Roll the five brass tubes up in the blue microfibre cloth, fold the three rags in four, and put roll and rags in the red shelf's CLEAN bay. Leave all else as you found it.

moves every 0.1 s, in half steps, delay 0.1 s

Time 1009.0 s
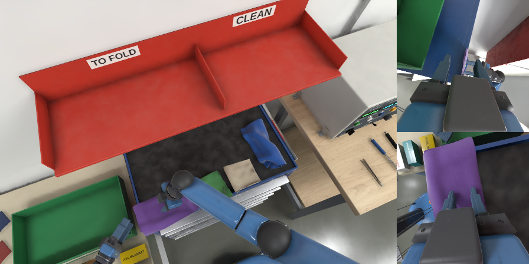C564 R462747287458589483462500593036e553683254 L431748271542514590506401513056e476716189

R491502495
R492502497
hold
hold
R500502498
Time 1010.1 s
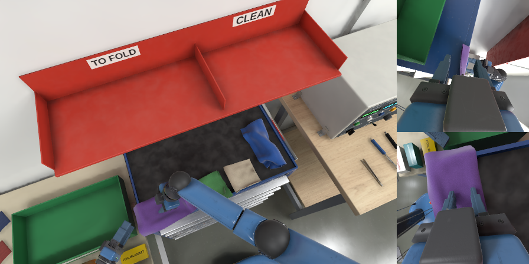C564 R460747286458589482462501593036e551680254 L432749268541514590506401513056e478718187

R504484502 L526502457
R504486502 L533502463
R504484502 L540502470
R506484501 L544500476
R506484501 L543500488
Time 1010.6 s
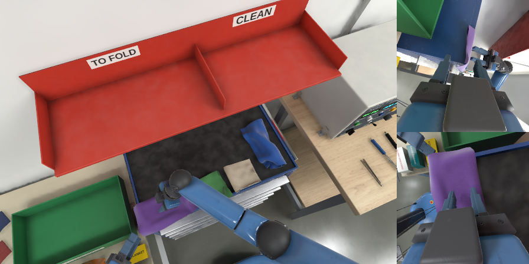C564 R461743286458589482462501593036e552682254 L441750258541514590506401513056e489723180

R506484501 L538500503
R504488502 L529498513
R502492502 L520498516
L509500511
R500498500
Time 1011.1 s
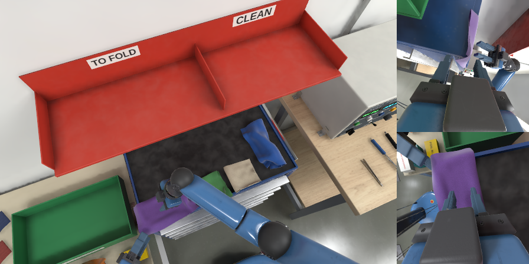C564 R462740287458589482462500593036e553684254 L449749259541514590506401513056e498726178

L500500500
hold
R500498500 L500498500
L500492500
L500486500
L500482500
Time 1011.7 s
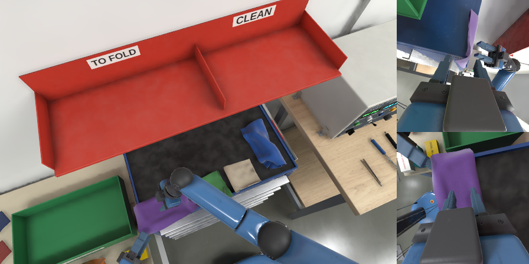C564 R462739287458589482462500593036e553684254 L449749260541514590506401513056e498726179

L500476500
L500474498502500500500
L500474498
L500474500
L502474500
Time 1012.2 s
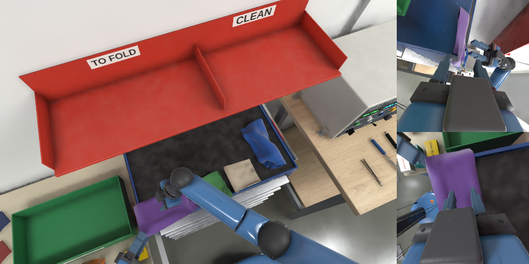C564 R462739287458589482462500593036e553684254 L449743259541514590506401512056e499726178

L502478500
L500484500
hold
hold
hold
